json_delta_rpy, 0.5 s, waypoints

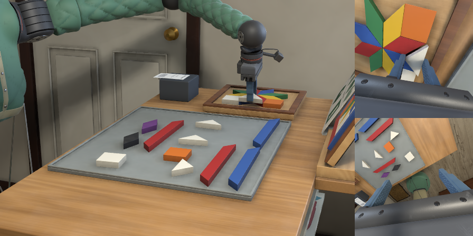R 774 -78 448, 0 0 -100, 0 -100 0, 110. L 751 598 58, -8 19 -98, 32 -92 -21, 39. Camera 1659 -901 508, -60 74 -29, 77 63 0

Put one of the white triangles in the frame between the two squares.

{"right": {"position": {"x": -0.1, "y": -0.1, "z": 0.0}, "rotation": {"roll": 0.1, "pitch": 0.0, "yaw": 0.0}}, "left": {"position": {"x": -1.0, "y": 3.3, "z": -12.4}, "rotation": {"roll": 0.0, "pitch": 0.0, "yaw": -0.3}, "grip": 0.26}}
